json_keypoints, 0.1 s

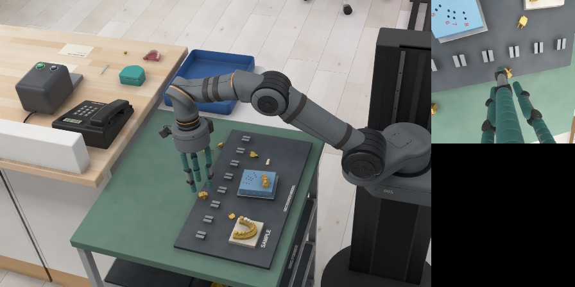R 245 -539 59, 11 9 -99, 82 56 14, 40. Base. Camera 1315 -8 1255, -69 -30 -66, -33 94 -9
{"arm": {"points": [232.6, -549.9, 178.0, 221.0, -555.9, 55.0, 269.9, -522.3, 63.4]}, "base": [0.0, 0.0, 0.000]}

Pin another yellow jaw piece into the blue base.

{"arm": {"points": [231.7, -549.1, 177.0, 220.3, -556.1, 54.0, 269.1, -522.2, 62.2]}, "base": [-0.1, 0.0, 0.000]}
